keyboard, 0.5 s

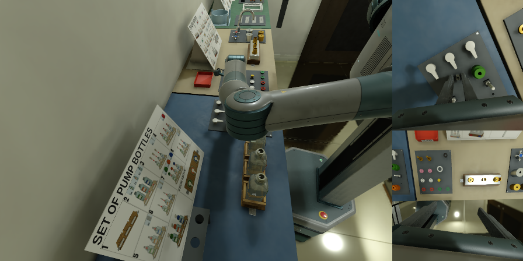R 412 386 1046, 0 100 0, 36 0 93, 128. L 123 638 634, 0 100 0, 54 0 84, 24. Base. Camera 662, -5 77 64, 100 7 0

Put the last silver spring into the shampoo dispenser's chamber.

L> r10 s1 x24
